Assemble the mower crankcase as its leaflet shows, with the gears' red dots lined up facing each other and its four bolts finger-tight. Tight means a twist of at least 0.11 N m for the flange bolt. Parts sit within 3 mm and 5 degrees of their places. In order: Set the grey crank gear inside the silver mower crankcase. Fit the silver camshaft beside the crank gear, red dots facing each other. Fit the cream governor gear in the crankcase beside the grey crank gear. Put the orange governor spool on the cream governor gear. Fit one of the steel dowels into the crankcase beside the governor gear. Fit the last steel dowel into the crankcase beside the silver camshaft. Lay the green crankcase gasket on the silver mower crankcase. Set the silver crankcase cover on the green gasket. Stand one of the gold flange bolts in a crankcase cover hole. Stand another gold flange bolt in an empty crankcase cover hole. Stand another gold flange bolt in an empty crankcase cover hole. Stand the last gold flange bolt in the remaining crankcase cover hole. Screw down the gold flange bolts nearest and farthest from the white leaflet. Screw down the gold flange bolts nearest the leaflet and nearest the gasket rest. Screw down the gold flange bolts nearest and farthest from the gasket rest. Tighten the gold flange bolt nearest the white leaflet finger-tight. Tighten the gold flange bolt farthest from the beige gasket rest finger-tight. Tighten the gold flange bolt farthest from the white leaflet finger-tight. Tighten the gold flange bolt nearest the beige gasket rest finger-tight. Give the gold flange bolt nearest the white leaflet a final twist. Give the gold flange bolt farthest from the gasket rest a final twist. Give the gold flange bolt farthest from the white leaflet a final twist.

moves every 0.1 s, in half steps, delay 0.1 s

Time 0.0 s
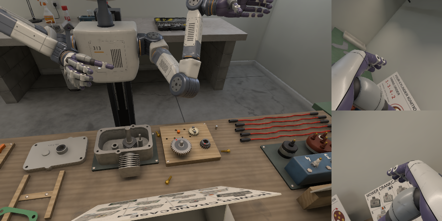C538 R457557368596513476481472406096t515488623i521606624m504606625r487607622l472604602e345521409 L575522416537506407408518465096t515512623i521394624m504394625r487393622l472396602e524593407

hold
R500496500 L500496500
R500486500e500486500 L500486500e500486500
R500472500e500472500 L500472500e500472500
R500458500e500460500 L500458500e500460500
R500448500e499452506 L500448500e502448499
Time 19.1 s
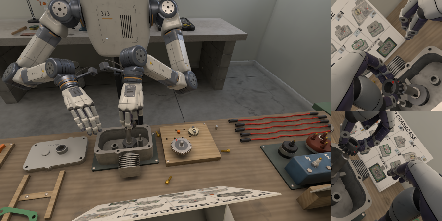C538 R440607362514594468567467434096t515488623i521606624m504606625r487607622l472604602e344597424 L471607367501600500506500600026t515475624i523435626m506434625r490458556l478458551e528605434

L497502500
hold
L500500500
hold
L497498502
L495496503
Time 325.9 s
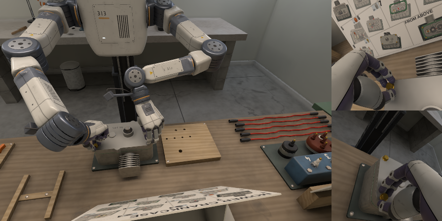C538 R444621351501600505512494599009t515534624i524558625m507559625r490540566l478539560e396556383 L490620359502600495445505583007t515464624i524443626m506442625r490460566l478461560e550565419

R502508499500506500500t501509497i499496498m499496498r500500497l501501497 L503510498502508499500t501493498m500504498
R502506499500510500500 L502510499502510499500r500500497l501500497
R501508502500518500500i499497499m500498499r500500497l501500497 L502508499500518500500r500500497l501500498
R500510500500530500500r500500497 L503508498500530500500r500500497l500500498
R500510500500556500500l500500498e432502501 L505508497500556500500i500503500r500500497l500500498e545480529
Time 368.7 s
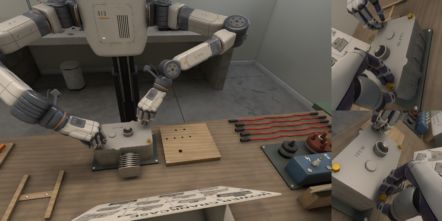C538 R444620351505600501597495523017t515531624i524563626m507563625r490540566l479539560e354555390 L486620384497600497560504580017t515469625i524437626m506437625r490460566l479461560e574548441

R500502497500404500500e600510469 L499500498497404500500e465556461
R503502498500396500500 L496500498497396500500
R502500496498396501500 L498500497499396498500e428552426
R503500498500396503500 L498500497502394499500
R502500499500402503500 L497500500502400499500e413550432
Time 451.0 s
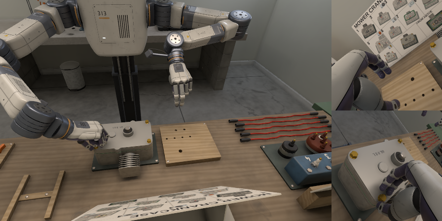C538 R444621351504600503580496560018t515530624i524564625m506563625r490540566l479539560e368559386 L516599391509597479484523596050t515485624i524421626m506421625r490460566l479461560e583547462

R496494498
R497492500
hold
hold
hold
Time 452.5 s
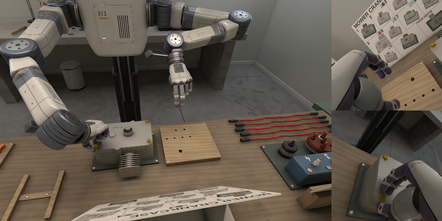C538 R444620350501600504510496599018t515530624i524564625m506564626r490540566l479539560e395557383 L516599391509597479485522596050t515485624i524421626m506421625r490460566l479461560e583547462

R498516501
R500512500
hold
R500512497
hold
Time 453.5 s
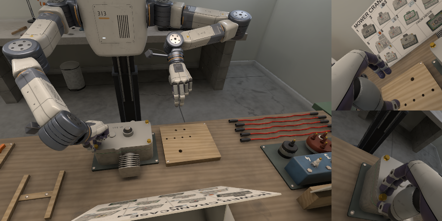C538 R444621350500600504510496599011t515534625i524560625m506560625r490540566l479539560e396558383 L516599391509597479485523596050t515485624i524421626m506421625r490460566l479461560e583547462

Rt500504499i499499500m500499500
R500512497500504500500t500508497i499497499m500497499r500500498l500500498
R499512498498504501500t500510497i499496499r500500497l501500497
R499512498498506501500m500497499
R499512498500508500500r500500497l501501497
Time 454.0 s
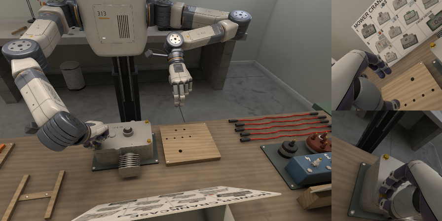C538 R444621350500600504513496599003t516539623i523556625m506558625r490540564l479539557e395558383 L516599391509597479484522596050t515485624i524421626m506421625r490460566l479461560e583547462

R498512501500512500500r500500497
R498512501500520500500m500497499l501500498
R498512501500530500500r500500497l500500498e463500499
R498512501500546500500l500500498
R500512503500560500500r499500497l500501498
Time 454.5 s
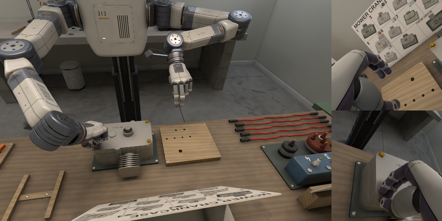C538 R444621350501600503529496596000t516540623i523556624m506556624r491540560l479540554e391558383 L516599391509597479485522596050t515485624i524421626m506421625r490460566l479461560e583547462

R500512503500566500500r499501498l500501498
R500512503500568500500l500501498
R500512503500568500500r500501499e418508519
R501512504502568499500r500501499l500501499e421502519
R501512504502568499500e426498520
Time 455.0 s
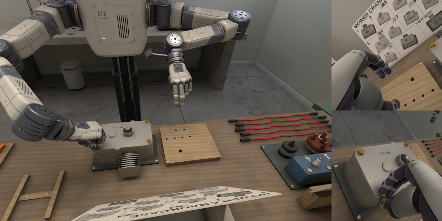C538 R444621350503600502579497561000t514540623i523556624m506555624r490541557l477541552e368559386 L516599391509597479485523596050t515485624i524421626m506421625r490460566l479461560e583546462

R501512504500568500500r500501499
R500512503500568500500r500501499
R501512504500568500500r499502499l501500500
R501512504502568499500t503504499r499501500e451478517
R501512504502560499500e463476514 Le500494497
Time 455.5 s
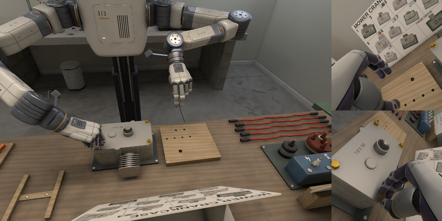C538 R444621350503600500599497512000t512540623i523556624m506554624r490543556l477542551e356557390 L516599391509597479485522596050t515485624i524421626m506421625r490460566l479461560e583547462

R501512504502536499500t504503499i500499500r500500501
Rl501499501
Rt502505499
Rt502507499
Ri499499500
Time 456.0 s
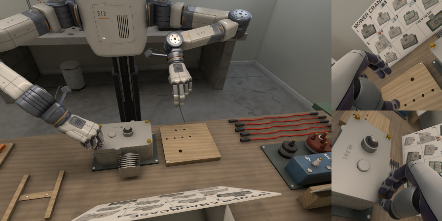C538 R443621351504600499599496491001t514539624i524556624m506555624r490543557l477541552e350553392 L516599391509597479485523596050t515485624i524421626m506421625r490460566l479461560e583546462

R503512500t501505499i499500500r500499501
Rt501498499i500503500m500504500r500498504l501499503
Rt501493500i500506500m501507501r500499505l501499505
R503510500501502502500t501492501i500507501m501508502r500499506
Rt500493501r500499505l501499505
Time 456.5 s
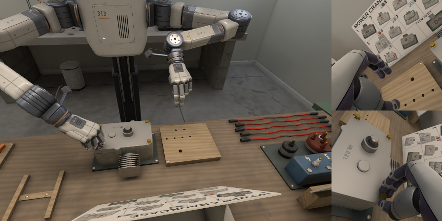C538 R444621351504600499599496491011t515534624i523560624m506560624r490541562l478540557e351553392 L516599391509597479484522596050t515485624i524421626m506421625r490460566l479461560e583546462

Rt500496501m500504501
hold
R497506500r500500501
R498504501
R498500501t500501500
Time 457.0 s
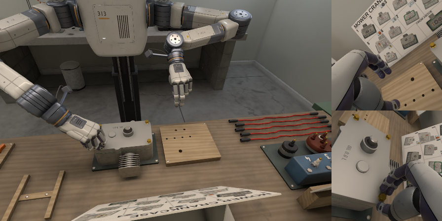C538 R444621350504600500599496490019t515530625i523563625m506564625r490540566l478539560e351553392 L516599391509597479485522596050t515485624i524421626m506421625r490460566l479461560e583546462

R498498501
R498494501
R500494500500476500500
R500496497500440500500
R500500497500410500500
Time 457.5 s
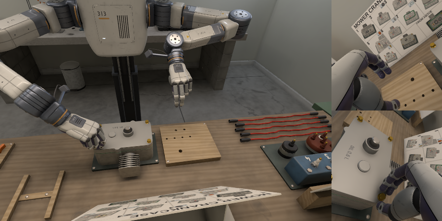C538 R443620351503600500600497508018t515530625i523564626m506564625r490540566l479539560e353555391 L516599391509597479485522596050t515485624i524421626m506421625r490460566l479461560e583546462

R502500496500396500500
R503500498500390500500
R504500499501388502500e626500468
R503500500501386502500
R504498499501386502500
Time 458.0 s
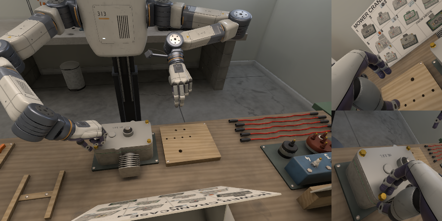C538 R444620350502600503552497586018t515530625i523564626m506564625r490540566l479539560e380559383 L516599391509597479484522596050t515485624i524421626m506421625r490460566l479461560e583546462

R503500500501404502500e617488493
R502502499500444503500
R499506498
R497514500
R497516500
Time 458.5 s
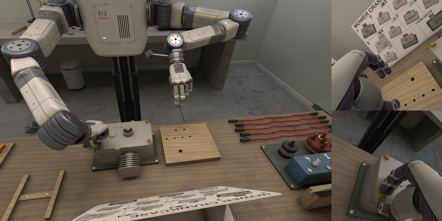C538 R444621350500600504510496599018t515531625i523563625m506564625r490540566l478539560e395557383 L516599391509597479485522596050t515485624i524421626m506421625r490460566l479461560e583546462

hold
hold
hold
hold
R500512497
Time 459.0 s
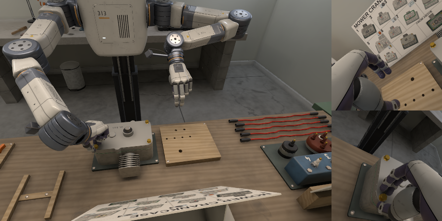C538 R444621350500600504510496599018t515531625i523564625m506563625r490540566l478539560e396558383 L516599391509597479485522596050t515485624i524421626m506421625r490460566l479461560e583546462

hold
hold
hold
hold
hold
hold
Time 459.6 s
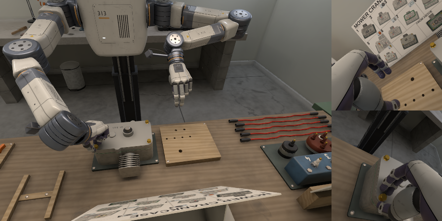C538 R444621351500600504510496599018t515531625i523564625m506563625r490540566l478539560e396558383 L516599391509597479485523596050t515485624i524421626m506421625r490460566l479461560e583546462

hold
hold
hold
hold
hold
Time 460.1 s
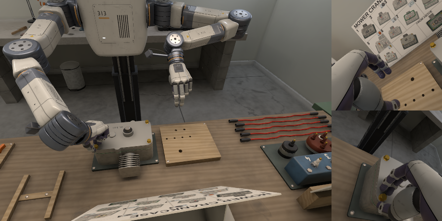C538 R444621351500600504510496599018t515531625i523564625m506563625r490540566l478539560e396558383 L516599391509597479485523596050t515485624i524421626m506421625r490460566l479461560e583546462

hold
hold
hold
hold
hold
